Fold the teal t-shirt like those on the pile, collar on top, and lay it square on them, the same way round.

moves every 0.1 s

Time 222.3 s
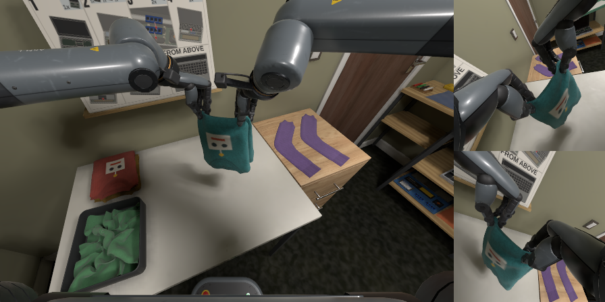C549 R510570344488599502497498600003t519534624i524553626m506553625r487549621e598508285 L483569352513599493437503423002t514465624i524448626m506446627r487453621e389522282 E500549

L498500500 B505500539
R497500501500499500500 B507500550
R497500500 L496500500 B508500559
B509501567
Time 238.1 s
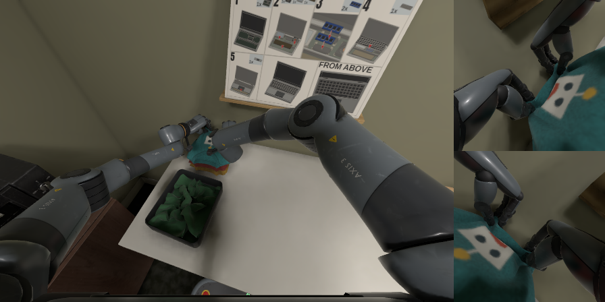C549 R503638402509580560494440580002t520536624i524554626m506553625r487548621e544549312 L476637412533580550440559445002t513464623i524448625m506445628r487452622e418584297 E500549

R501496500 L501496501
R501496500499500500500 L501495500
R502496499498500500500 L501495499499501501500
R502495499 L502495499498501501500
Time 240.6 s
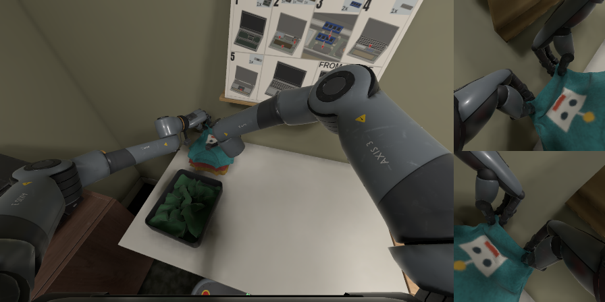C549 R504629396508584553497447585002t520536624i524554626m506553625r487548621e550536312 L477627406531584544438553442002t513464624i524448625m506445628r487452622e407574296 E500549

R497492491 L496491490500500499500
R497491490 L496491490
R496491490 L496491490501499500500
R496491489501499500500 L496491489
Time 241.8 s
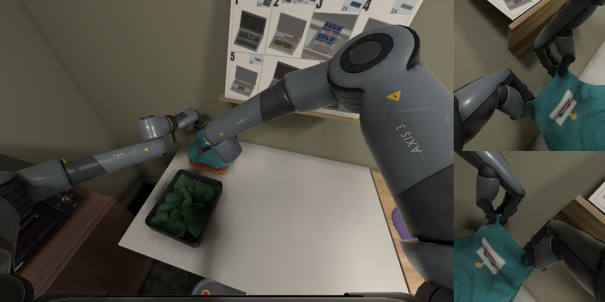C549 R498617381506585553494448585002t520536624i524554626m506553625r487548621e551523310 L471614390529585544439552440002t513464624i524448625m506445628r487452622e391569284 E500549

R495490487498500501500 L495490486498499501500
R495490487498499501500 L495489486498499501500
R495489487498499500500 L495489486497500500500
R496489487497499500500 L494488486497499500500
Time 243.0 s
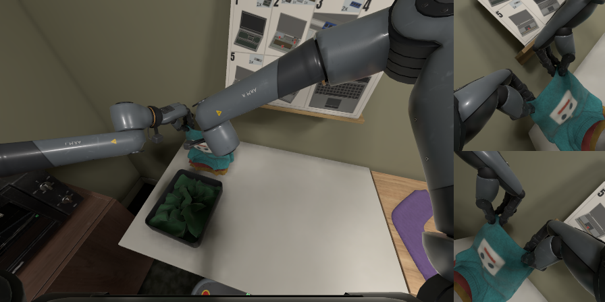C549 R491601364500592539494461592002t520535624i524554626m506553625r487548621e558508304 L464599372524592531439539431002t512465624i524448625m506445628r487452622e381542276 E500549

R497483491494500502500 L497483491494500502500e503465497
R498483491493500502500 L497484491493500502500
R499482491494500502500 L498482492493500502500
R500483491494499502500 L499483492494500502500
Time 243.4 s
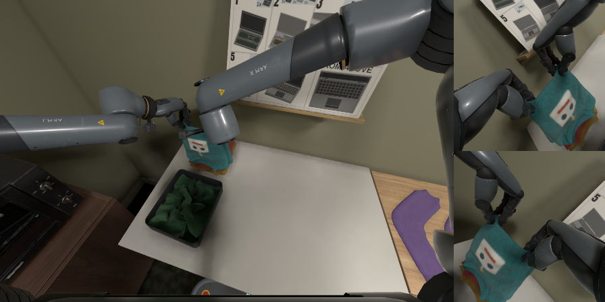C549 R490595361497595532495468595002t520535624i524554626m506553625r487548621e562503301 L463592369522595523438532428002t512465624i524448625m506445627r487452622e383527275 E500549

R500484492493499502500 L499482493494499503500
R500484493493500502500 L500484493493500503500
R501484495494500501500 L501485494494500502500
R502486495494500501500 L502486495494500502500
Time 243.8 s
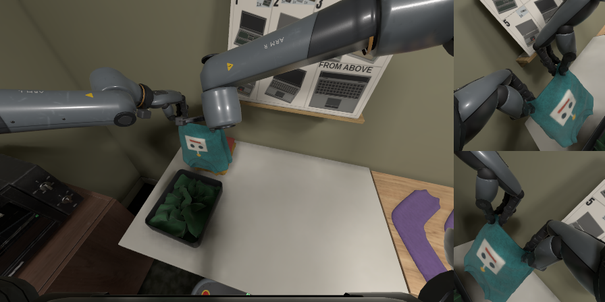C549 R490587357494597522496478597002t520535624i524554626m506553625r487548621e567500298 L463585365518597513437522425002t512465624i524448625m506445627r487452622e384520273 E500549

R503487495495500501500 L502486495495500502500t509462481
R504488495496500502500 L504487495495500501500
R506488494496500502500e511495492 L505488495496500501500
R508488494496500501500 L507488495496500502500
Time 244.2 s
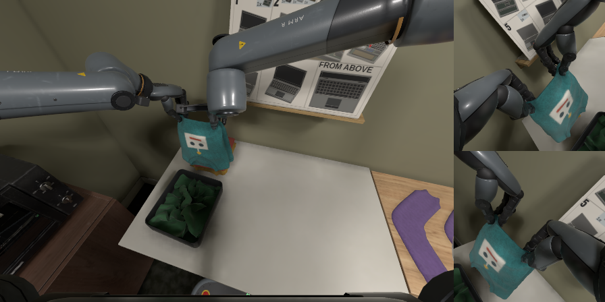C549 R491582355492598516496484599002t520535624i524554626m506552625r487548621e572499295 L464580363517598507437516424002t512465624i524448625m506446627r487452622e385517273 E500549

R508489494496500501500 L508489494496500502500
R509490493496500501500 L508490494496500501500
R510490494496500501500 L509491494497500501500
R510491494496500501500 L510491494497500501500
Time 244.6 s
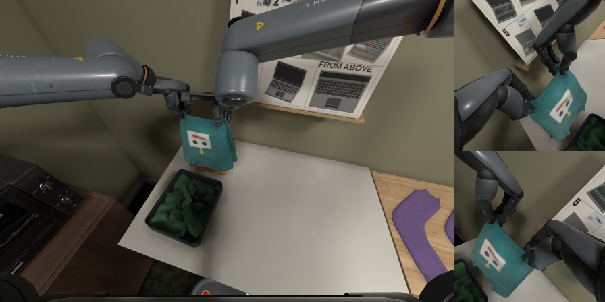C549 R495577351490599510497490599002t519535624i524554626m506552625r487548621e578497292 L468575360515599501437510423002t512465624i524448625m506446627r487452621e387515274 E500549

R511492494497500500500 L510492494497500501500
R511492494497499500500 L510492494497500501500
R510492495497499501500 L510493494497500501500
R510493495498500501500 L510493495498500501500e506493503
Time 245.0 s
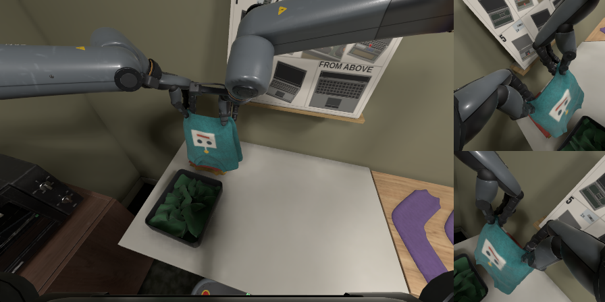C549 R499573349489599505496494600002t519535624i524554626m506552625r487548621e584498289 L473571357513599497437506423002t512465624i524448625m506446627r487452621e389514276 E500549

R511494495498500500500 L510494496498500501500
R510494496498500500500 L510494496498500501500
R509495496498500501500 L508495496498500500500
R508496497498500501500 L507496497
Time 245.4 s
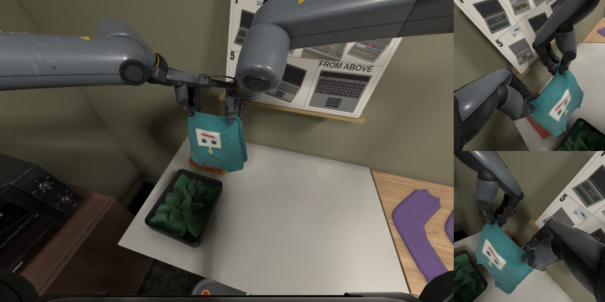C549 R504571347488599503496497600002t519535624i524554626m506552625r487548621e588498285 L477569355513599494437503423002t512465624i524448625m506446627r487452621e391511277 E500549

R505497498 L505497498499500500500
hold
hold
L499500500
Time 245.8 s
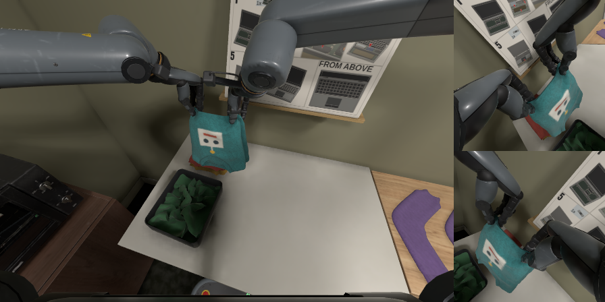C549 R505570346488599502497498600002t519535624i524554626m506552625r487548621e590498285 L478568354513599493437503422002t512465624i524448625m506446627r487452621e391511278 E500549

R500500500
hold
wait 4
B500500498
B499500492
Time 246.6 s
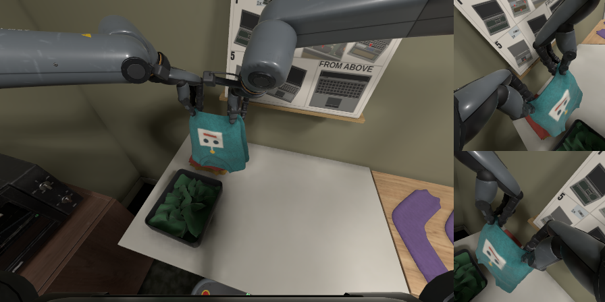C549 R505570346488599502497498600002t519535624i524554626m506552625r487548621e590498285 L478568354513599493437503422002t512465624i524448625m506446627r487452621e391511278 E500549

B497500480
B495500465
R503499499 L502499499 B494500452
L503499499500501501500 B493500443
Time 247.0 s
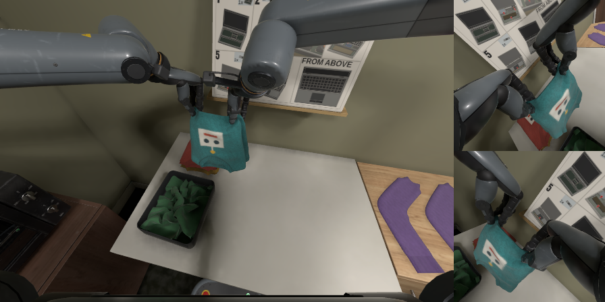C549 R505570346488599502497498600002t519535624i524554626m506552625r487548621e591498284 L478568354513599493437503422002t512465624i524448625m506446627r487452621e392511277 E500549

L503500500 B491501436
R502500499 B490501429
B490501426
B489501424
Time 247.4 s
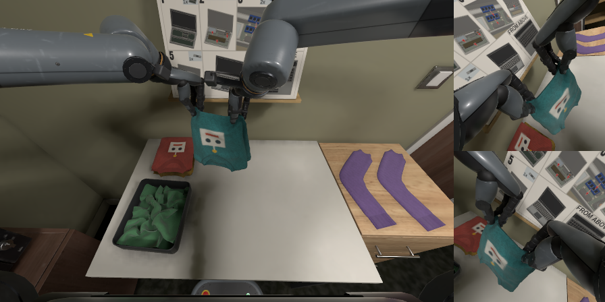C549 R505570346488599502497498600002t519535624i524554626m506552625r487548621e592498281 L478568355512599493436502423002t513465624i524448625m506446627r487452621e393511280 E500549

L500499499 B489501423
B490501424
B491501429
B491501437
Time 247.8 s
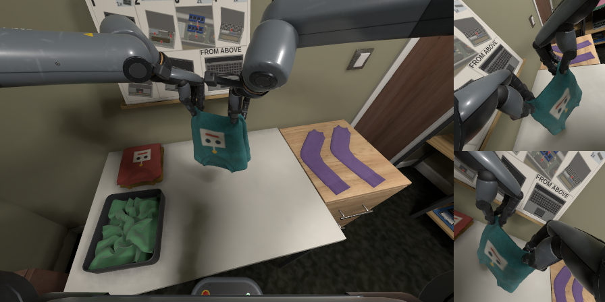C549 R505570346487599502496498600002t518535624i524554626m506553625r487548621e590498284 L478568355512599493436502423002t513465624i524448625m506446627r487452621e391511278 E500549

R499500500 B492501445
B494500456
L497500499 B495500467
R498500501 L497500500 B497500479
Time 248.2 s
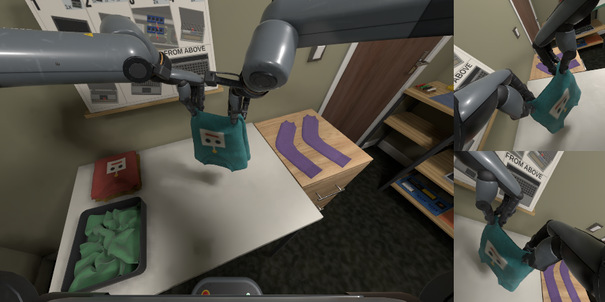C549 R505570346487599502496498600002t518535624i524554626m506553625r487548621e590498285 L478568355512599493436502423002t513465624i524448625m506446627r487453621e391511278 E500549

B499500490
R498500500 L497500501
hold
hold
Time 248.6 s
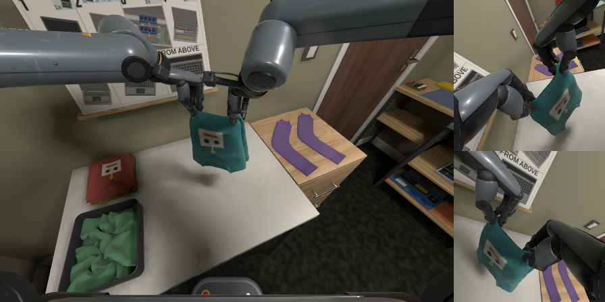C549 R505570346488599502496498600002t518535624i524554626m506553625r487548621e590498284 L478568354512599493436502423002t513465624i524448625m506446627r487453621e391511278 E500549

hold
hold
hold
L500500500
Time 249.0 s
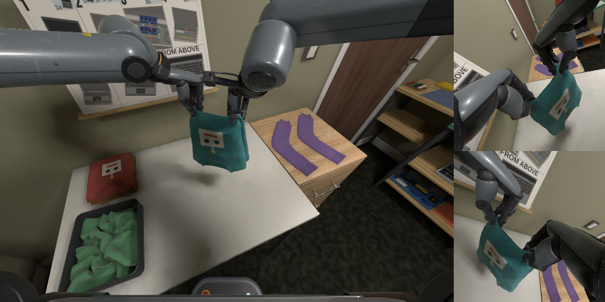C549 R505570346488599502496498600002t518535624i524554626m506553625r487548621e590498285 L478568355512599493436503423002t513465624i524448625m506446627r487453621e391511278 E500549

hold
L500500500500500500500
hold
hold
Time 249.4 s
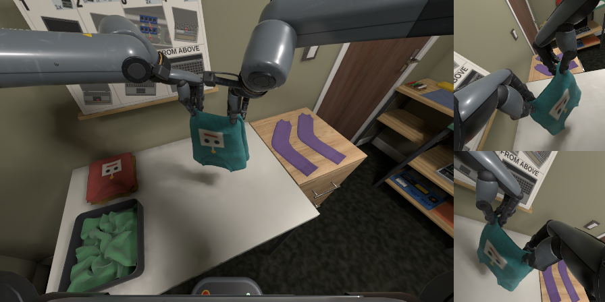C549 R505570346488599502496498600002t518535624i524554626m506553625r487548621e590498285 L478568355512599493437503423002t513465624i524448625m506446627r487453621e391511278 E500549

hold
R500500500
hold
hold
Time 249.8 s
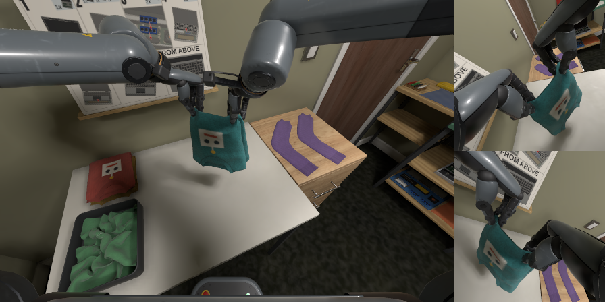C549 R505570346488599502496498600002t518535624i524554626m506553625r487548621e590498285 L478568355512599493437503423002t513465624i524448625m506446627r487453621e391511278 E500549

hold
hold
hold
R506500497500504500500 L506500501500504500500
R512501495501507499500 L512501502501507500500
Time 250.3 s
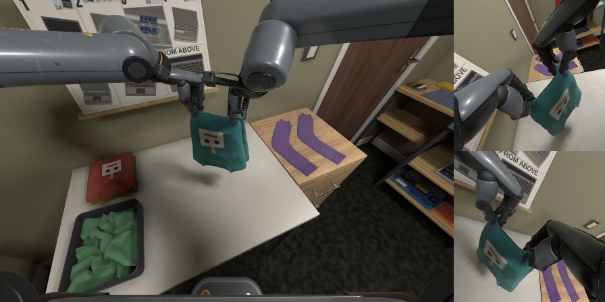C549 R506570346488599502499498600002t518535624i524554626m506553625r487548621e590498284 L479568355512599493435503424002t513465624i524448625m506446627r487453621e392511279 E500549

R515502495501509499500 L516502503501509500500
R515503495501510499500 L518503504501509499500
R515504494501510499500 L519504504501510499500
R515504494501510499500 L519504504502510499500
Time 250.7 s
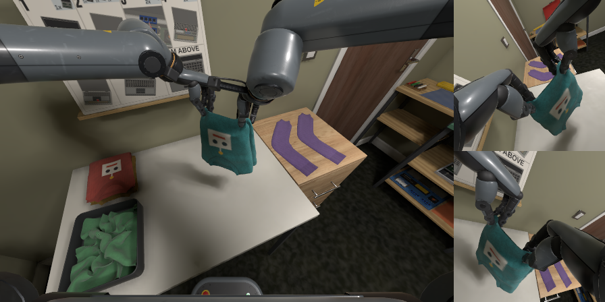C549 R511571344489599505511496599002t517536624i524554626m506553625r487548621e592497282 L485569356512599493427504432002t514465624i524448625m506446627r487453621e396512285 E500549

R515505494501510499500 L519504504502511499500
R514506494501511499500 L519506503502511499500
R514507494501511499500 L520507503502511499500e513506516
R514508494501511498500t505537482 L520508504502511499500e514506516
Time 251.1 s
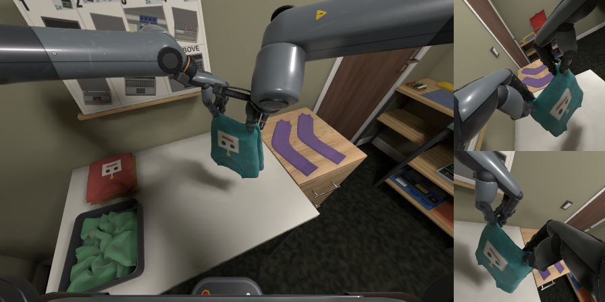C549 R518574341491599509528494596002t517536624i524554626m506553625r487548621e592496280 L495572357512599493416507447002t514465624i524448625m506446627r487453621e401515291 E500549

R513509494502511498500 L520509504502512499500e513510516
R511510494502511498500 L519510504502512498500e512513516
R510511495501512498500 L517511504502511498500
R509512495501511498500 L516512504502511498500
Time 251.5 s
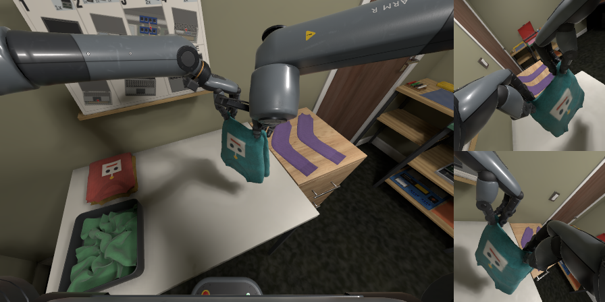C549 R523578339496599513544490589002t516536624i524554626m506554625r487548621e590495282 L503577359513599494408510462002t514465624i524448625m506446627r487453621e406520298 E500549

R507513495502511498500 L515513504502511498500
R505513495502511497500 L514514503502511497500
R503515496502511497500 L512515503502511497500
R501517497502510497500e477500513 L510517503502511497500
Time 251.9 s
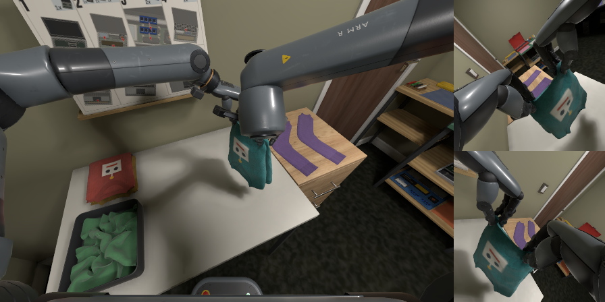C549 R526584337501599516558486580002t516536624i524554626m506554625r487549621e584495287 L510583360516599494404514478002t514465624i524448625m506446627r487453621e411528303 E500549

R500520497502510496500 L509520503503511496500
R500521497502510496500 L508523503503510496500e508521508
R500523497502509496500 L507524503502509496500e508518506
R499524498502507496500 L506524502502507496500e506521505
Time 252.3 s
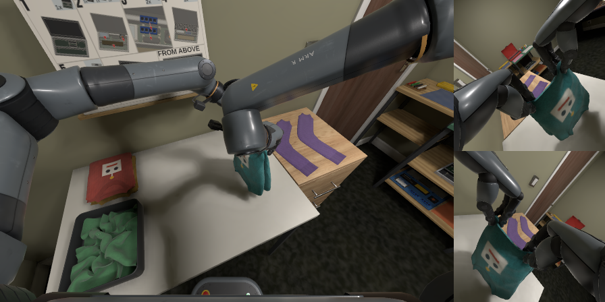C549 R527593336509598519568480571002t515536624i524554626m506554626r487549621e573497294 L514592361520598494402520493002t515465624i524448625m506446627r487453621e415537307 E500549

R497523498501506497500 L502522501502505497500e503521504
R495521497501505498500m500486493 L498521500502504498500e501515502
R492520496501503498500 L495520498501504498500e499513500
R490520496501503498500 L492520497501503498500
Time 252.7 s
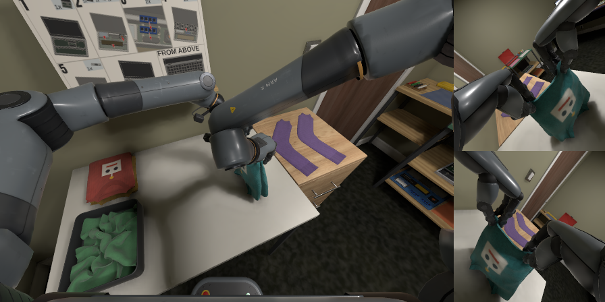C549 R524603335515597520572476565002t515536624i524554626m506555626r487549621e563503300 L513602361524597495403524500002t515465624i524448625m506446627r487453621e415544308 E500549

R487519495500503498500 L490518497501503498500
R484519495500502498500 L487519497501503498500
R483519494500502499500 L485519496
R482519494501502499500 L484519495500502499500
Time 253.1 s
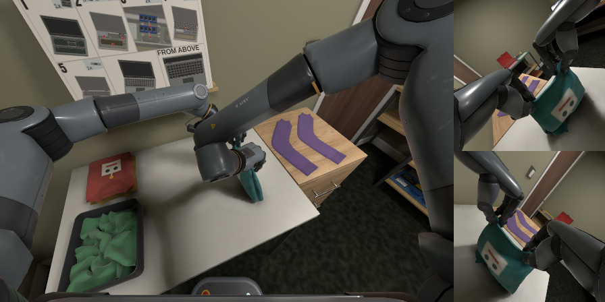C549 R519610334518596520573474563002t515536624i524554626m506555626r487549621e553510305 L509609360526596495404526504002t515465624i524448625m506446627r487453621e412550306 E500549

R481519494501502499500 L484518495501502498500
R481519493500501499500 L483518495501502498500
R482518493500501499500 L483518495
R483517494500501499500 L483518495500501499500e492506494
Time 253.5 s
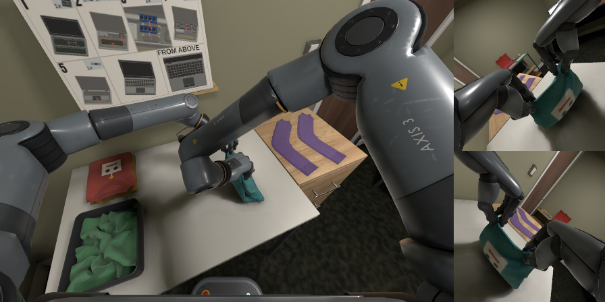C549 R511618331520596520575472560002t515536623i524554626m506555626r487549621e543518308 L502617358528596495404529507002t515465624i524448625m506446627r487453621e407555303 E500549

R484517495500501499500 L484517496e493507494
R485517495501500499500 L486517496500501499500e494510494
R486518495501500499500 L486518496501501499500e494510494
R486517496500500499500 L486516496501501499500
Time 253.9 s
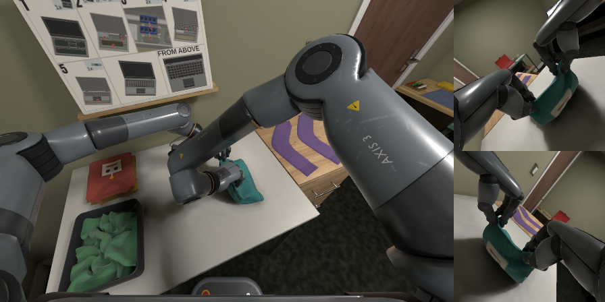C549 R504627329522595521575470559002t515536623i524554626m506555626r487549621e534527308 L495626356530595495405530508002t515465624i524448625m506446627r487453621e404559300 E500549

R486516496500500499500 L487516496
R487515496500500499500 L487516497500501499500
R487515496500501499500 L487515497
R487515496 L488514496
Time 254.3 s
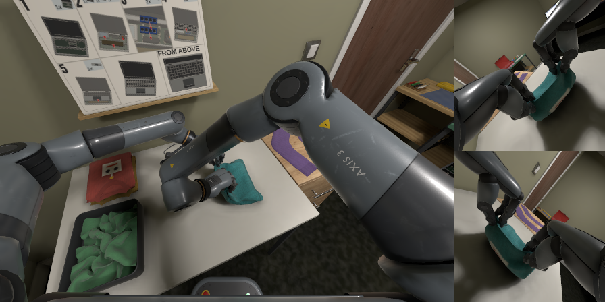C549 R498634328525595520575468558002t515536623i524554626m506555626r487549621e527534307 L489633354531595495406532509002t515465624i524448625m506446627r487453621e402563297 E500549

R487514496 L488514497501500499500
R488513496500500500500 L487514497
R488513496500500499500e491519497 L488513497
R488513497e496523499 L488513497500501499500e499504498
